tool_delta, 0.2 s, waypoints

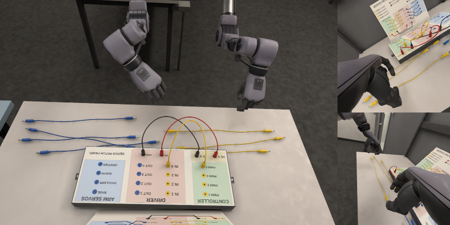R -16 638 592, 21 96 19, 72 -2 -69, 31, tips 15 24 124, 23 70 126, 5 70 125, -13 70 121, -33 71 109. L 308 692 583, -15 98 11, 5 -11 99, 17, tips 15 -23 109, 23 -68 110, 5 -43 74, -11 -40 66, -27 -38 59. Base. Camera 839, 3 79 61, 100 -4 0

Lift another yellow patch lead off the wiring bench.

R496501518499499502501t500500500i500499500m500499500r500499500l500500500 L458499510504493483497t500499500i500502500m500500500r500500500l500500500
